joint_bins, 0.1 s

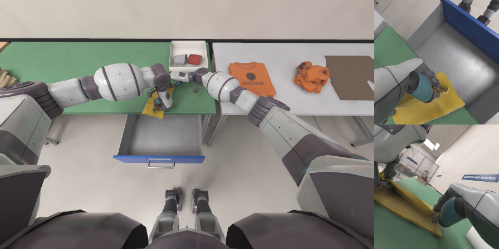R joints 61 17 -70 55 -40 40 84, 768 131 837, 13 60 -79, 17 77 62, 0, tips 21 46 154, 31 66 156, 6 64 154. L joints 72 40 -87 101 63 -83 -40, 581 192 843, 14 65 -75, 16 73 66, 0, tips 18 -50 153, 31 -67 155, 5 -67 154. Torso joints 554. Base. Head 0 63. Camera 111 0 1514, 45 0 -89, 0 -100 0

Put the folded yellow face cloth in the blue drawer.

127 130 127 133 127 122 130 0 128 128 128 128 128 128 128 128 128 128 128 127 128 127 128 125 0 128 128 128 128 128 128 128 128 128 128 128 128 128 128 128
